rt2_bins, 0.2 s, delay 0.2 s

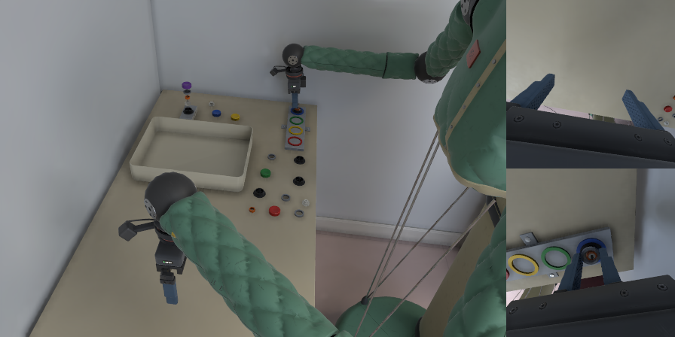R 507 -666 853, -14 0 -99, 0 -100 0, 28. L 716 367 1076, 0 0 -100, 0 -100 0, 110. Base. Camera 543 867 1803, 6 -75 -65, -99 -12 4

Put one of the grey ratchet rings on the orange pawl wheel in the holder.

0 125 128 126 128 128 128 219 128 128 128 128 128 128 0 128 128 128
